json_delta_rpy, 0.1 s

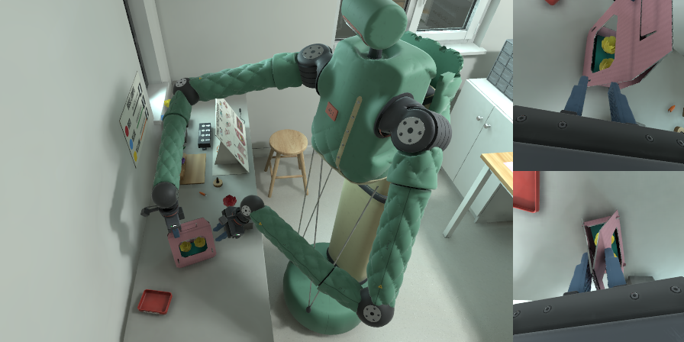R 759 -155 184, 0 0 -100, -17 -99 0, 20. L 620 -82 158, 56 -34 -76, -25 -94 23, 32. Base. Camera 883 675 1244, -36 -62 -69, -86 51 -1

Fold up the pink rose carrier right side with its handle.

{"right": {"position": {"x": 0.0, "y": 0.0, "z": -0.8}, "grip": 0.15}, "left": {"position": {"x": 2.7, "y": 3.1, "z": 2.8}, "rotation": {"roll": -3.7, "pitch": 1.3, "yaw": -0.8}}}
